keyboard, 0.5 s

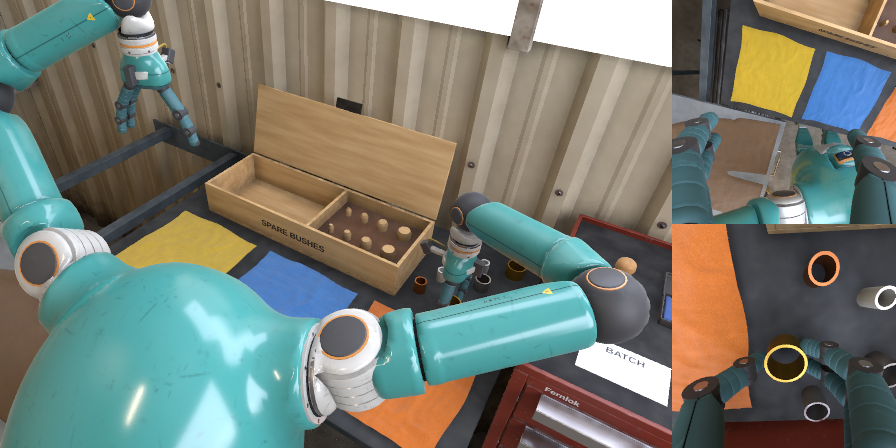R 253 744 688, -1 100 0, 53 0 85, 33, tips 0 -25 146, 12 24 147, -12 26 147. L -318 427 810, 0 100 0, 93 0 -36, 126, tips 0 75 145, 12 -74 147, -12 -74 147. Base. Camera 789, 1 62 78, 100 -2 0

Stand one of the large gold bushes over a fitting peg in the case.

R> a16 r55 w19 q7 x15 thumb 0 3 -1 index 0 -2 -1 middle 0 -2 -1
